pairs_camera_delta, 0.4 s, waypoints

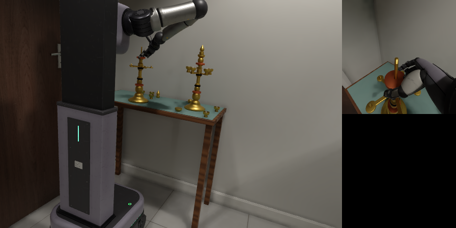R -188 -364 1451, -76 60 26, 15 -24 96, 43, tips 12 2 105, 12 77 105, 5 37 57, -8 34 51. Base. Camera 1089, 10 -96 -25

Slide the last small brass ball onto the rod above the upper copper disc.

position x=+61 y=-20 z=-8 rotation rx=-2.7 ry=+17.7 rz=+2.1 grip=+1 thumb thumb_x=+0 thumb_y=+1 thumb_z=+0 index index_x=+0 index_y=-2 index_z=+0 middle middle_x=+0 middle_y=-1 middle_z=+5 ring ring_x=+0 ring_y=+0 ring_z=+4 | base forward=+0 left=+0 turn_left=+0.0
